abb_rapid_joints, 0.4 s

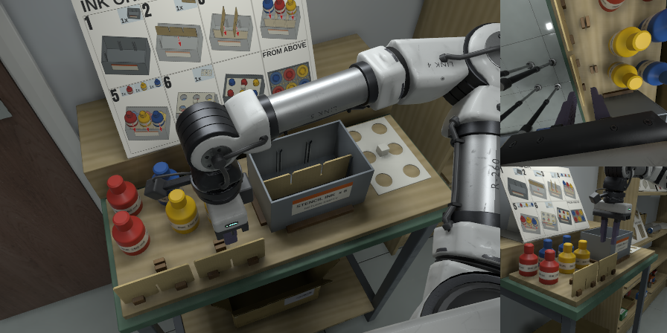R joints 33 109 -78 130 -68 87 1, 520 205 143, 0 -1 -100, 99 14 0, 27. Torso joints 589. Camera 199 205 716, 60 -9 -79, -20 -98 -5
MoveAbsJ [32.9,108.9,-77.7,130.3,-68.0,87.2,1.1], vmax, fine, tool0;
g_MoveTo 27.2;
Set_torso [589.4];

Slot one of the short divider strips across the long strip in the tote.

MoveAbsJ [28.5,108.2,-81.8,131.6,-71.1,83.7,5.7], vmax, fine, tool0;
